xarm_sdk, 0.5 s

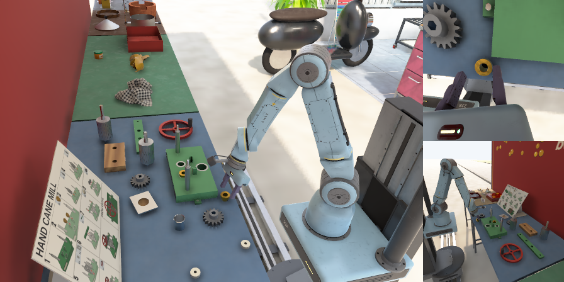R 390 -169 850, 38 9 -92, 28 -96 2, 51. Base. Camera 686 677 1650, -22 -79 -57, -97 24 5
arm.set_servo_cartesian([390.1, -168.8, 849.5, 179.0, -23.0, 16.5])
arm.set_gripper_position(605)
base.move(0.0, 0.0, 0.0)

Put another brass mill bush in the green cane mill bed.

arm.set_servo_cartesian([397.1, -165.5, 829.8, 179.0, -23.4, 16.4])
arm.set_gripper_position(454)
